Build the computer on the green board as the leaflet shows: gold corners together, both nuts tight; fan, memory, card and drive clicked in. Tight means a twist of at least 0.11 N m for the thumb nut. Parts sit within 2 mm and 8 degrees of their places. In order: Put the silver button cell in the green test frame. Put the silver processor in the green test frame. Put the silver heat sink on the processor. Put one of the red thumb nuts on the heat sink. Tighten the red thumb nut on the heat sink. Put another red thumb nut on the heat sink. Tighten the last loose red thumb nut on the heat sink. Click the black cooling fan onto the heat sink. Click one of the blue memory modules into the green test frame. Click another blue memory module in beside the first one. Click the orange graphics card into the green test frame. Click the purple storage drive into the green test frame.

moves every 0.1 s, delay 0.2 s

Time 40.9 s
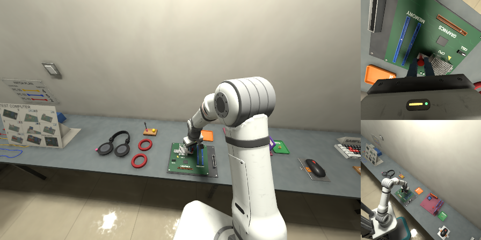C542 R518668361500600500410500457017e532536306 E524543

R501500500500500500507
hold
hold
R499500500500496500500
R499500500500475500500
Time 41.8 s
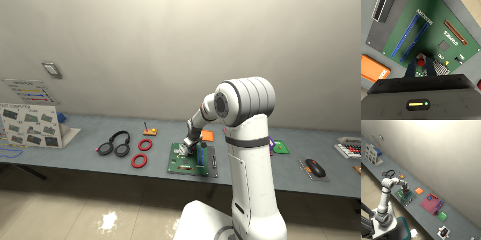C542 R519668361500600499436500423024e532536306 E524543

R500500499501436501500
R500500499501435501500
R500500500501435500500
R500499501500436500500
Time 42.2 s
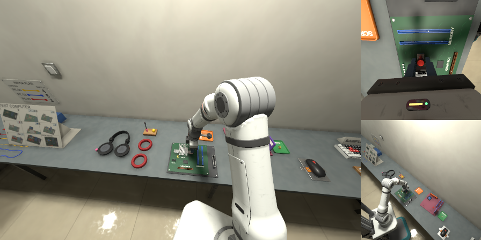C542 R518668361500600499508499400024e532536306 E524543

R500500500500436500500
R500500500501436500500
R500500499501435500500
R500500500501435500500
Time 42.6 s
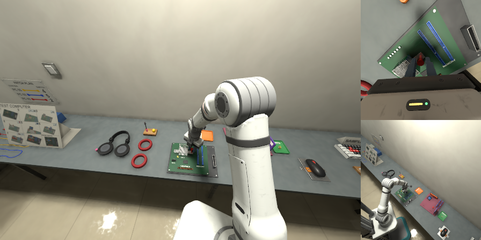C542 R518668361499600499589500454024e532536306 E524543

R500500500500436500500
R500500500500436499500
R500500499501436500500
R500500500501435500500
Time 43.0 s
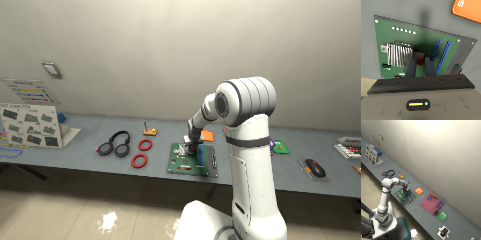C542 R518668361499600499595501530024e532536306 E524543

R501499500501436500500
R500499500501436500500
R500500499500436500500
R500500500500435500500
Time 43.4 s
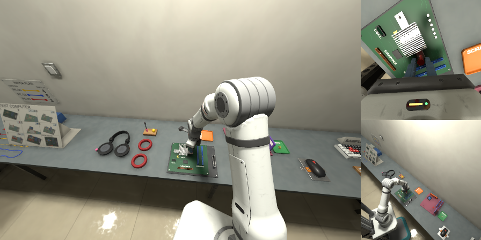C542 R518668361499600499536501593024e532536306 E524543

R500500500501435500500
R500500500501436500500
R500500500501436500500
R500500500501436500500
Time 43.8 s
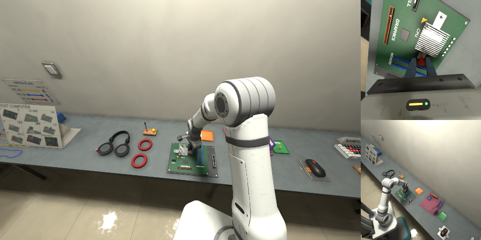C542 R519668361499600499449501586024e532536306 E524543

R500500500501440500476
R500499500500460500500
R500499500500483500500
R500500500
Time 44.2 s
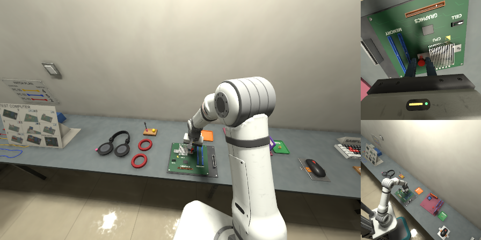C542 R519668361500600499401500516024e532536306 E524543

hold
hold
R501500500500505500500
R501500500500525500500
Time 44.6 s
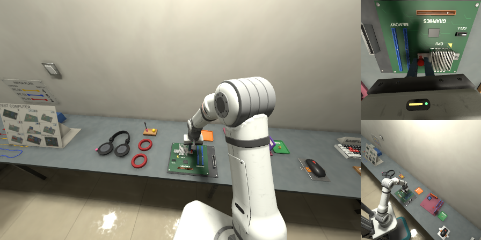C542 R518668361500600499400500501016e532536306 E524543

R501500500500548500500
R501500500499562500500
R502500500499565500500
R502500499499566500500
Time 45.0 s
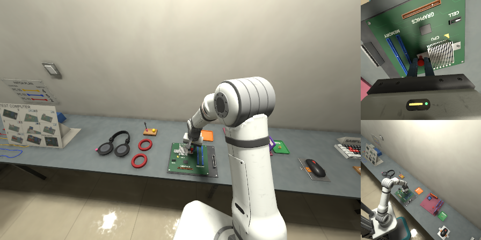C542 R518668361500600500409500542016e532536306 E524543

R502500499500566500500
R502500499500566500500
R502500499499566500500
R502500499499566500500
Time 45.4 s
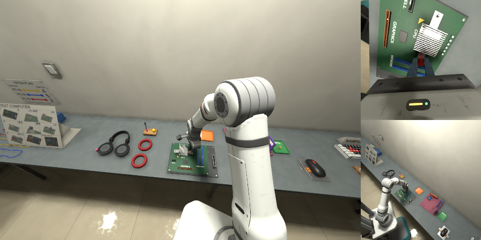C542 R518668361500600499476501597017e532536306 E524543

R502500499499565500500
R502500499499565500500
R502500498499566500500
R501500498499566500500
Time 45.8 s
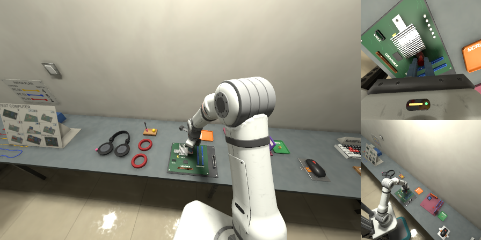C542 R518668361499600500561501579017e532536306 E524543

R501500498499565500500
R501500498498565501500
R501500498498566501500
R501500498499566501500
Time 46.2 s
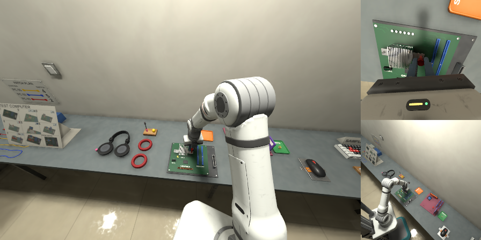C542 R518668361500600500600500502017e532536306 E524543

R501500498499566500500
R501500498499566501500
R500500498499566501500
R500499499499565500500
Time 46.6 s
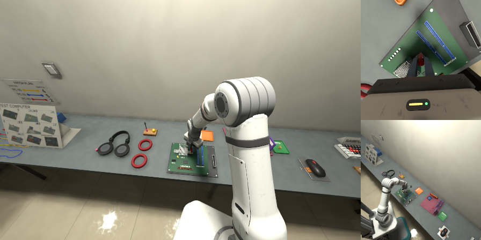C542 R518668361500600500564500423017e532536306 E524543

R500499499499565500500
R500499499499565500500
R500499499499565500500
R500499499499565500500
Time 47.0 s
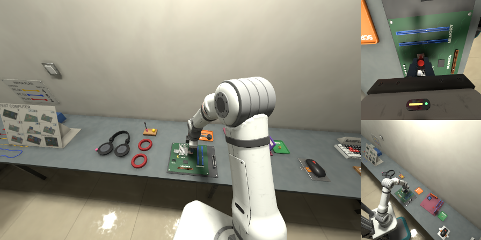C542 R518668361500600500468499405017e532536306 E524543

R500499499499561500500
R501499499499540500500
hold
hold
